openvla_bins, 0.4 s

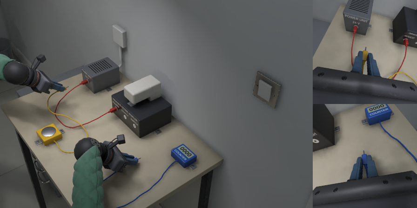R -87 202 1396, 63 24 74, 54 54 -64, 13. L -392 -69 1593, 59 22 78, 61 51 -61, 13. Camera 1082, 1 -77 -64

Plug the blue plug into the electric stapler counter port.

107 85 145 128 123 124 0 128 128 128 128 128 128 0
